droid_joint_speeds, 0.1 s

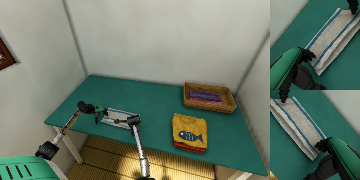R joints 77 21 -32 85 39 -92 12, 681 -130 849, -5 -2 -100, 95 32 -5, 89, tips 15 -5 125, 21 99 126, 4 98 126, -13 99 122, -28 98 105. L joints 78 18 -31 81 37 -92 11, 693 124 850, -5 2 -100, -95 31 5, 86, tips 15 4 124, 21 -98 126, 4 -97 126, -12 -98 122, -28 -98 106. Torso joints 106. Base. Camera 146 -350 1651, 74 26 -62, 31 -95 -4

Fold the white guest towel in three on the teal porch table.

[-0.03, 0.02, 0.01, 0.06, 0.00, -0.02, 0.02, 0.01, 0.000, -0.014, -0.010, 0.000, 0.013, -0.010, 0.000, 0.022, -0.010, 0.000, 0.022, 0.001, 0.000, 0.000, 0.000, -0.03, 0.03, 0.01, 0.05, 0.01, -0.02, 0.01, 0.00, -0.001, 0.023, -0.009, 0.000, -0.034, -0.009, 0.000, -0.032, 0.001, 0.006, -0.022, 0.001, -0.003, -0.024, -0.011, 0.000, 0.000, 0.000, 0.00]
